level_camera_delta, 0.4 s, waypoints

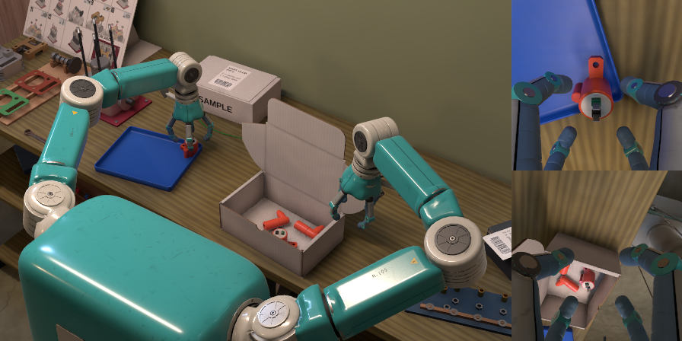R 188 1097 1167, -13 99 11, -90 -7 -42, 60, tips 0 -37 123, 37 0 123, 0 37 123, -36 0 123. L -189 1238 1606, 1 100 0, -4 0 100, 64, tips 0 38 123, 39 0 123, 0 -39 123, -39 0 123. Base. Camera 1296, -1 64 76, 100 1 0

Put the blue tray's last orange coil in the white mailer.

R500500500500500500501t500500500i500500500m500500500r500500500 L500519499500500500484t500492500i491500500m500509500r508500500 B500500500
